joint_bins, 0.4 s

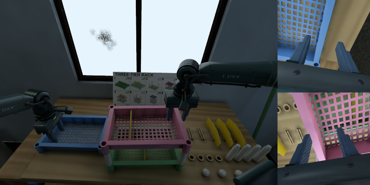R joints 102 68 -110 115 -89 80 -112, 402 -310 262, 1 1 -100, 37 93 1, 50. L joints 89 19 -117 58 -76 66 -77, 584 168 159, 0 0 -100, -92 40 0, 50. Torso joints 482. Base. Head -22 37. Camera 110 -32 665, 75 -29 -60, -37 -93 0

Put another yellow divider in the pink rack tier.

122 173 130 115 121 129 73 116 128 128 128 128 128 128 128 116 128 128 128 128 128 128
